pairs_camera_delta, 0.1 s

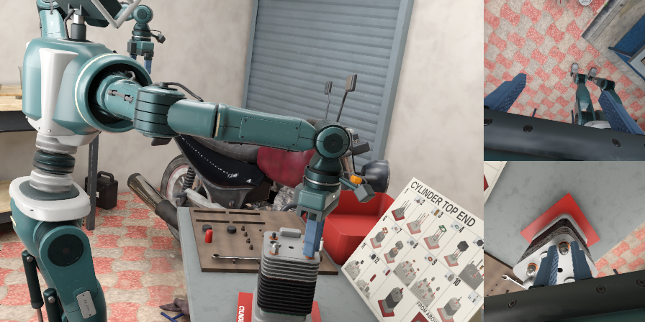R 131 161 965, -11 96 26, -43 19 -88, 20. L -358 -299 1806, -11 96 26, 56 28 -78, 110. Base. Camera 592, 12 -96 -26

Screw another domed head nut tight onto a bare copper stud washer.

R: position x=+0 y=+0 z=+0 rotation rx=-1.0 ry=+8.5 rz=+2.3 grip=-20 | L: position x=+0 y=+0 z=+0 | base forward=+0 left=+0 turn_left=+0.0
